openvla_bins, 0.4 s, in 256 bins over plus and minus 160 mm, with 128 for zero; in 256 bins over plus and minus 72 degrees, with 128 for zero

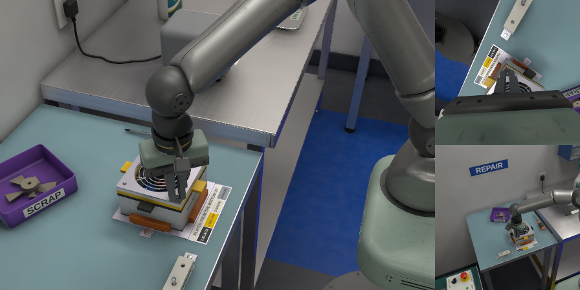R -74 87 965, 0 76 65, -95 21 -24, 7. Base. Camera 1586, 0 -76 -65

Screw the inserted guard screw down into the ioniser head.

128 128 128 128 193 183 0 128 128 128
